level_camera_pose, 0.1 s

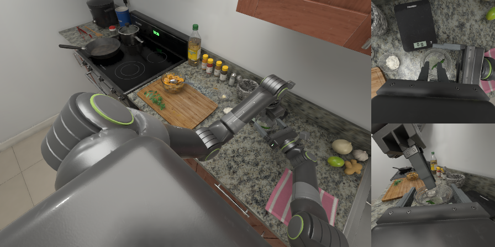R 356 564 416, -41 0 91, 91 0 41, 90. L 349 540 420, 32 94 14, 42 0 -91, 20. Camera 1631, 0 81 58, 100 0 0
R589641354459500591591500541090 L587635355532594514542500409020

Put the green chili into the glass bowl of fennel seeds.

R589641354459500591591500541080 L587634353531594514542500409030
